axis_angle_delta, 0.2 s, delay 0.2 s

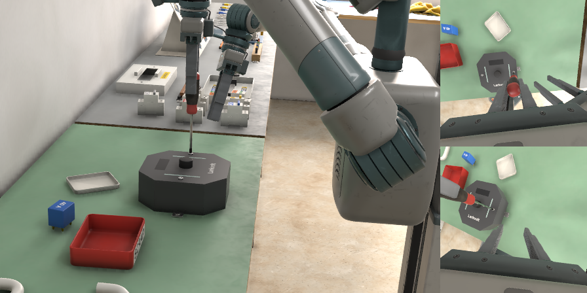R 419 -298 980, 22 34 -91, 18 -93 -31, 58. L 464 -176 1086, 0 -1 -100, 3 -100 1, 28. Base. Camera 276 1380 1512, 7 -94 -34, -99 -9 5

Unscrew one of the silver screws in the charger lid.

right position: 0.0 0.0 0.0
left position: -0.3 0.1 0.3; rotation: 0.00 0.00 1.00 55.4; gripper: 0.0
base: 0.0 0.0 0.0
